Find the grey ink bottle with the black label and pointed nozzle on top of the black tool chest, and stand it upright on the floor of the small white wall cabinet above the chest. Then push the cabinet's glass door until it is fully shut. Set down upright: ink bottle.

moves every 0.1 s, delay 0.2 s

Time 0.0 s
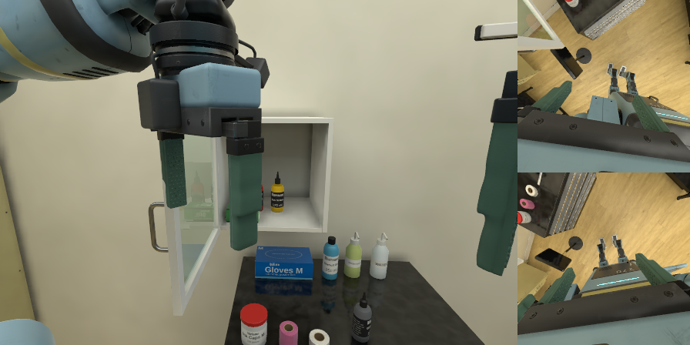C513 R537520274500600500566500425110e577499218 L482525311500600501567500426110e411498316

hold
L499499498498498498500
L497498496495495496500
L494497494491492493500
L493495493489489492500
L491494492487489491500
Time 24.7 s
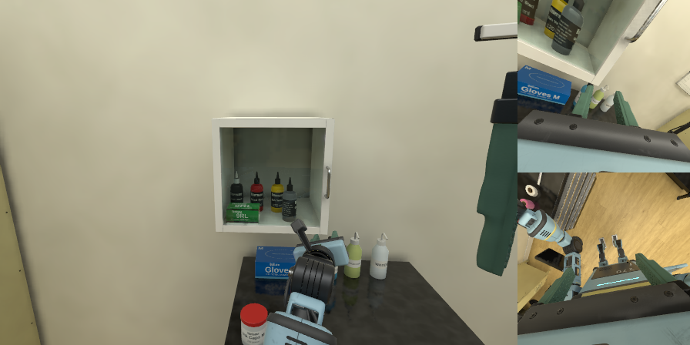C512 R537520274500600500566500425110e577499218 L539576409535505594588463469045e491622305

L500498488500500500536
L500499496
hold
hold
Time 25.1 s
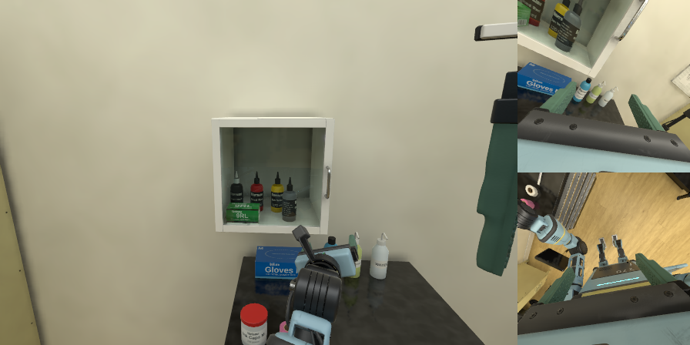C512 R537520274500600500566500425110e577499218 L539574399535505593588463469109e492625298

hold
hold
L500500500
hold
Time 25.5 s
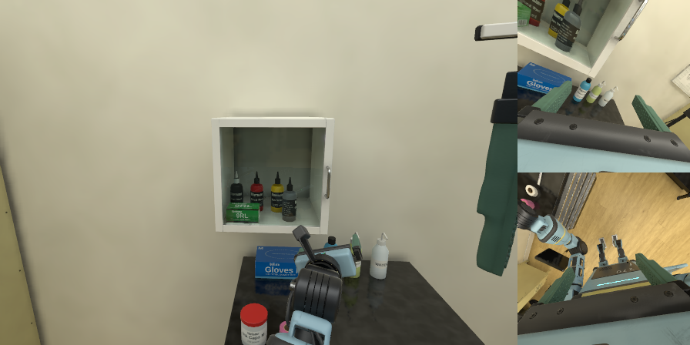C512 R537520274500600500566500425110e577499218 L539574399535505594588463469109e492625298

hold
hold
hold
hold
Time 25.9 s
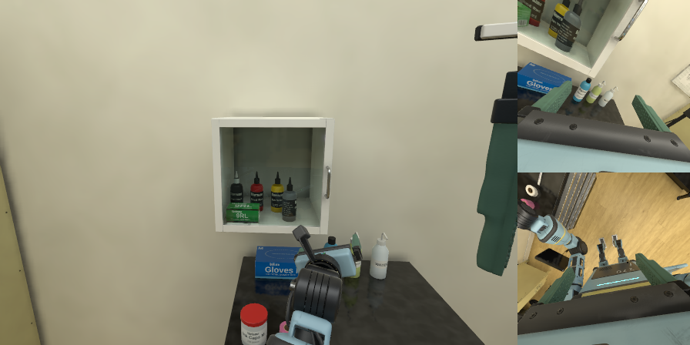C513 R537520274500600500566500425110e577499218 L539574399535505594588463469109e492625298

done
